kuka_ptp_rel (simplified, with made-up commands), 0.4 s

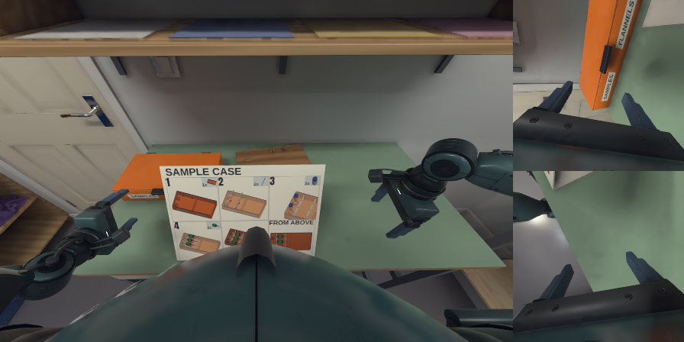R joints 84 84 -97 127 82 -80 -41, 329 -345 154, 0 0 -100, 100 -9 0, 96. L joints 53 96 -109 133 -45 -46 31, 364 378 133, 90 2 -43, -43 2 -90, 90. Torso joints 470. Base. Head 0 48. Camera 108 0 577, 67 0 -74, 0 -100 0

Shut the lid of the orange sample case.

R: GRIP(109.7)
L: PTP_REL {A1 3.00, A2 9.82, A3 4.80, A4 5.18, A5 16.39, A6 10.19, A7 -13.04}
L: GRIP(110.0)
